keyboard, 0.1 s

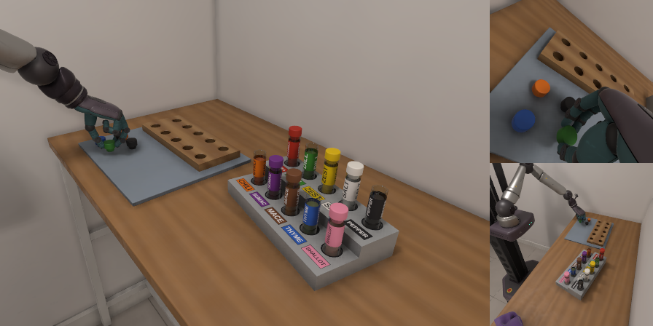R -335 389 806, 0 100 0, 83 0 55, 19, tips 15 28 124, 25 62 125, 6 62 125, -10 42 56, -22 41 51. Base. Camera 435, 1 48 88, 100 -2 0

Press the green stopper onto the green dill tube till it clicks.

> d17 r13 s7 x15
